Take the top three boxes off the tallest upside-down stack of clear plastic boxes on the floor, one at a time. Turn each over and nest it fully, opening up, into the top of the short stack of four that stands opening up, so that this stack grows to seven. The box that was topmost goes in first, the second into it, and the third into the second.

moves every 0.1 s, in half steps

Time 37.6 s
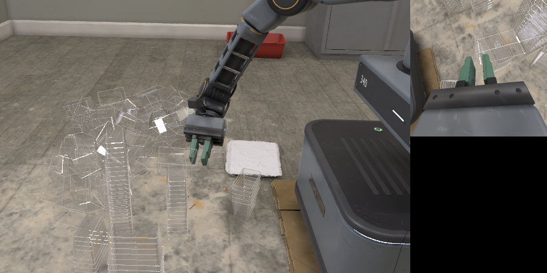C527 R498626469480559422403499523018e547530481

hold
hold
hold
hold
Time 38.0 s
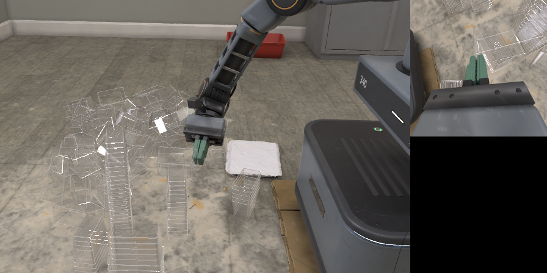C527 R497626469480559422403499523001e547530481

hold
R500496503
R500488503
R501474502
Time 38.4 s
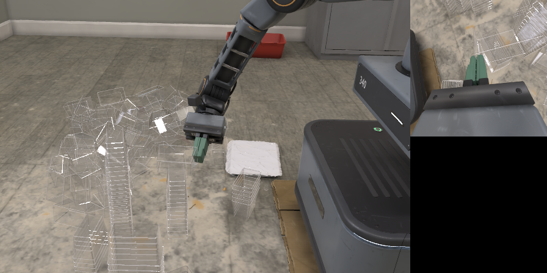C527 R498625469480559422403498523000e547528482

R506464501
R514462499
R525470497500500497500
R535484494502504493500
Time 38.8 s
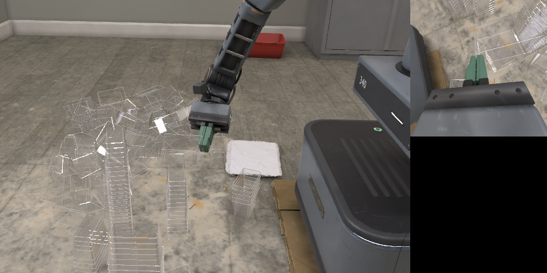C527 R502617469480560422403499524000e547518483

R542498494506510488500
R548506494513520481500
R549506496518530474500
R550506498525540467500
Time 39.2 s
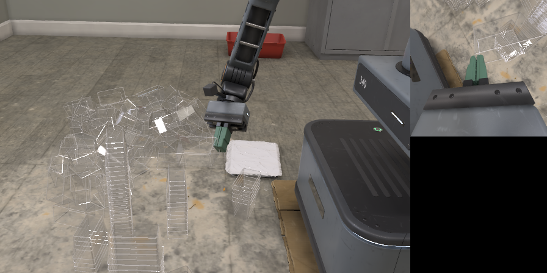C527 R512617468477570432409510541000e548507484

R550508498530548460500
R548510497532552456500
R544512500532554452500
R534512502530554450500
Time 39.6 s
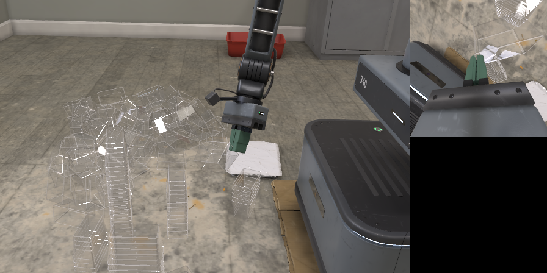C527 R521618467480587455433521571000e548494479

R524514502528550454500
R514516502526544461500
R508516504522538466500
R504514505519536469500
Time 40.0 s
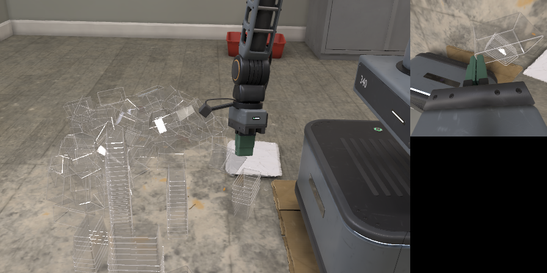C527 R525621468498598478470520593000e544491471

R504514505517534470500
R504514505517534470500
R505516504518538464500
R506516505519544461500
